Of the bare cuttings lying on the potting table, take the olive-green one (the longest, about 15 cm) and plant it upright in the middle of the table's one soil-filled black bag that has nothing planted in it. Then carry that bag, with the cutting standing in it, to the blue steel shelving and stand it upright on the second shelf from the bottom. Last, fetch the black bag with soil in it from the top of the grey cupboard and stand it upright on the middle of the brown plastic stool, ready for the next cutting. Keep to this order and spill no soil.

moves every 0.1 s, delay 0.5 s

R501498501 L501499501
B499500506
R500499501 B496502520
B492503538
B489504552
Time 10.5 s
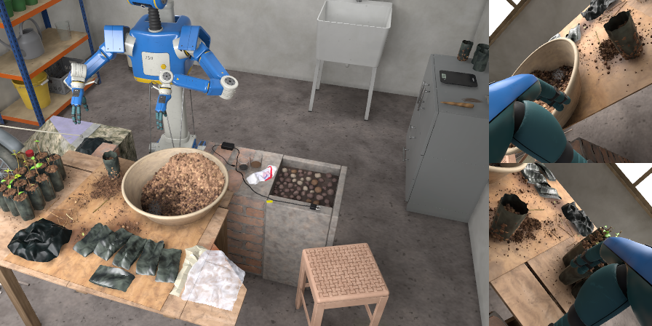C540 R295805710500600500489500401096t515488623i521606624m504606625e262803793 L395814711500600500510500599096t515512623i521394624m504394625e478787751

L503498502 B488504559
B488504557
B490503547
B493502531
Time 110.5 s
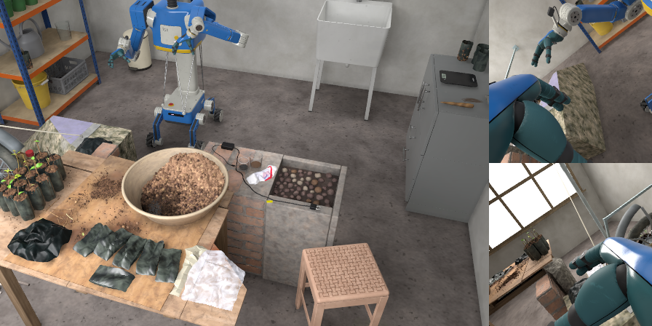C540 R302821887552526419416500446096t515491624i521602626m504603626e288860999 L405805892500600500600500493096t515512623i521394624m504394625e491792919

B516532539
B519538548
B521543555
B524549563
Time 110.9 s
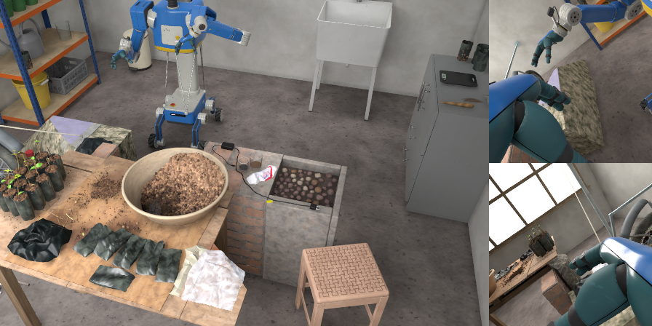C540 R306822883555525421418500443096t515491624i521602626m504603626e291860999 L409804892501600500600499496096t515512623i521394624m504394625e497792923

B525553569
B527556574
B528560577
B529562579
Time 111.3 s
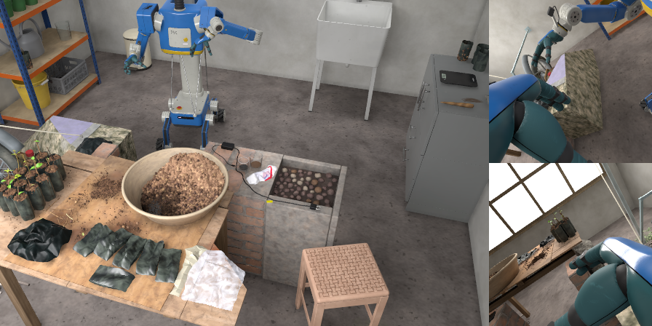C540 R335821865565526428426500433096t515491624i521602626m504603626e303860983 L436805887500600500600500509096t515512623i521394624m504394625e516792928

B529564582
B529563582
B529563581
B529561579
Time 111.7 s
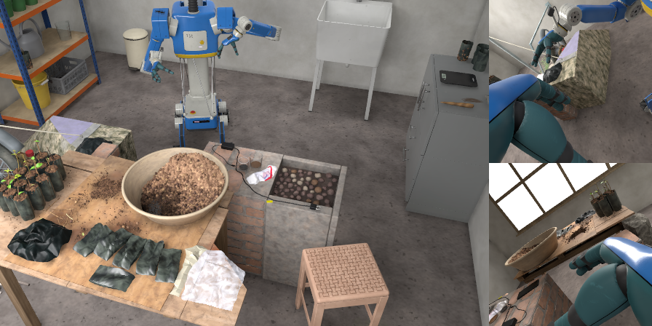C540 R386822843578526444442500419096t515491624i521602626m504603626e328860953 L480805885500600500596500530096t515512623i521394624m504394625e548792942

B528561578
B527557573
B525553568
B523548562
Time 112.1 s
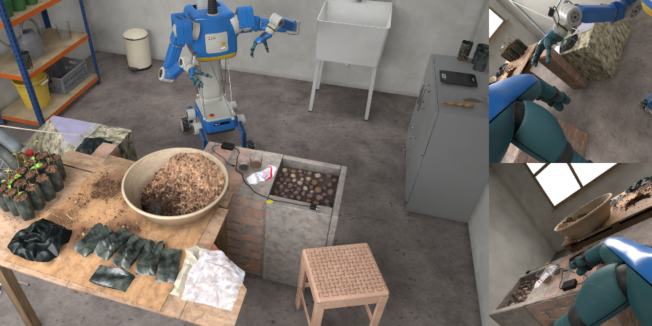C540 R449822832590526464463500407096t515491624i521602626m504603626e366860925 L530805896500600500586500552096t515512623i521394624m504394625e582792967

B520541554
B518536547
B515529538
B512523530
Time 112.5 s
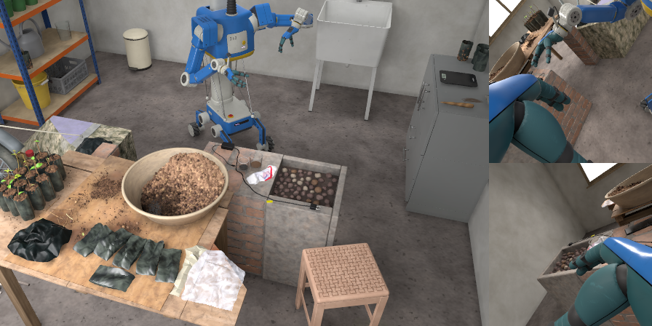C540 R508821835595526485485500401096t515491624i521602626m504603626e406860907 L572805916500600500572500570096t515512623i521394624m504394625e607792997

B508515520
B504507510
B502502504
B505501504
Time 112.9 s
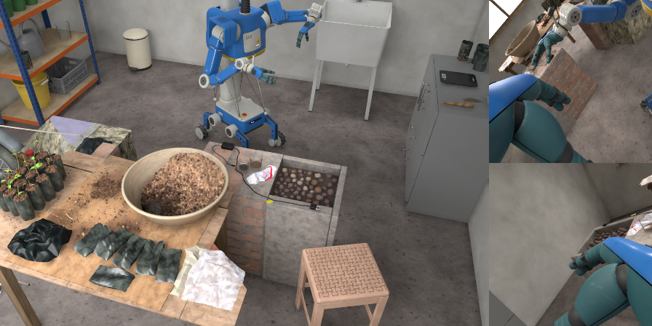C540 R548821846597526500500500400096t515491624i521602626m504603626e438860900 L599805935499600500560500580096t515512623i521394624m504394625e621792999

B511502507
B518503512
B524505517
B530506522
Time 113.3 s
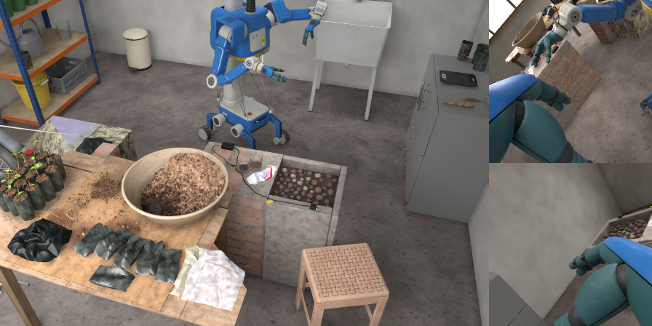C540 R560821851596526505505500400096t515491624i521602626m504603626e450860899 L607805943499600500556500583096t515512623i521394624m504394625e626792999

B535507525
B541508529
R500499500 B546510533
B550511537
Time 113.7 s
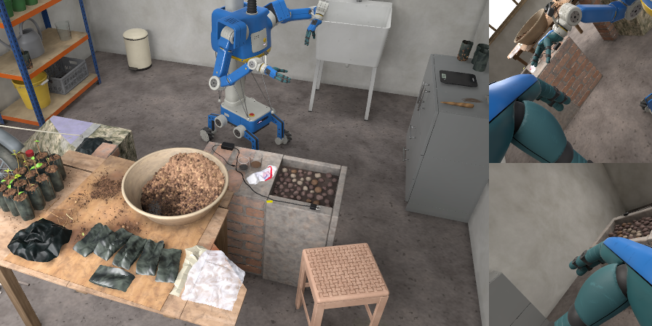C540 R568821849596526508508500400096t515491624i521602626m504603626e456860895 L611804942500600500554500584096t515512623i521394624m504394625e628792999

B554512540
B558513543
B561513544
B565514547
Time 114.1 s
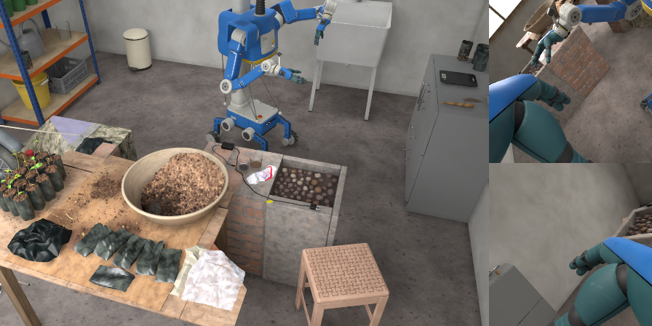C540 R591821846595526515516500401096t515491624i521602626m504603626e475860885 L627804943500600500547500588096t515512623i521394624m504394625e636792999

B567515549
B569517551
B571517553
B571517552
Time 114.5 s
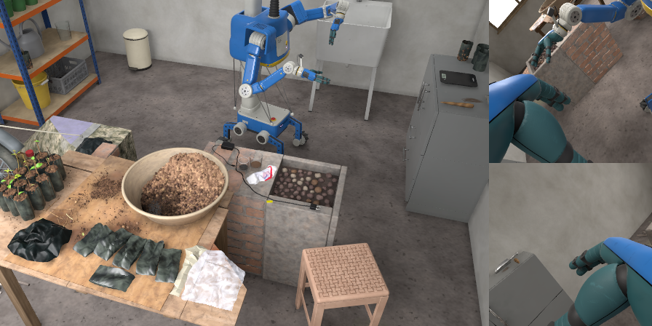C540 R627821846593526527528500404096t515491624i521602626m504603626e506860871 L651804947500600500535500594096t515512623i521394624m504394625e648792999

B573517553
B572517553
B573516554
B572516553
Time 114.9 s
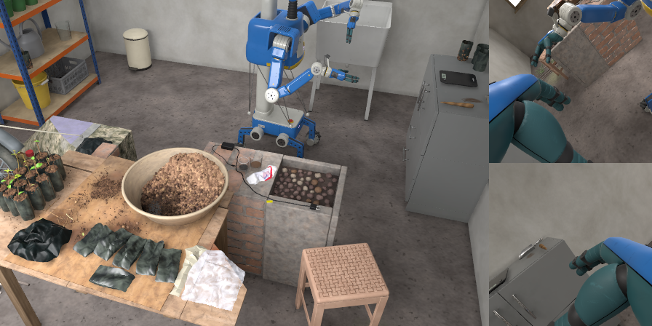C540 R671822852588526541542500409096t515491624i521602626m504603626e547860858 L680804954500600500521500598096t515512623i521394624m504394625e663792999

B569516551
B568516550
B565515548
B564515547
